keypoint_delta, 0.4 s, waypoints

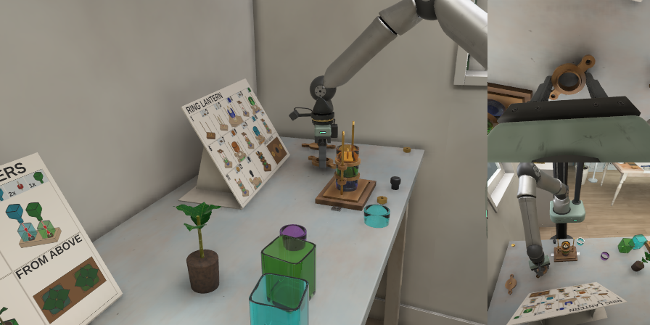R 219 461 1238, 0 100 0, 16 0 99, 65. Base. Camera 489, -2 34 94, 100 6 0

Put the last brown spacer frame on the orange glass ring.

R506369461470500518530501482 B500500500
